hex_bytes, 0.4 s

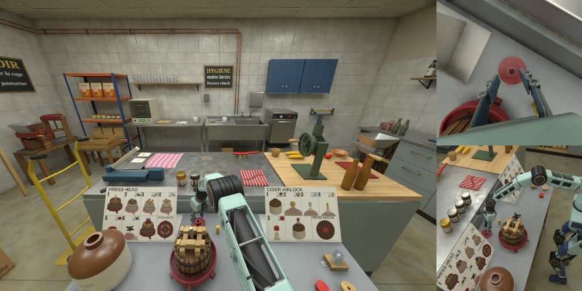R -126 744 668, -16 97 17, 72 0 70, 54. Base. Camera 817, 0 37 93, 100 0 0

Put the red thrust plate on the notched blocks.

7F685C99B80480A81E9BE800800800
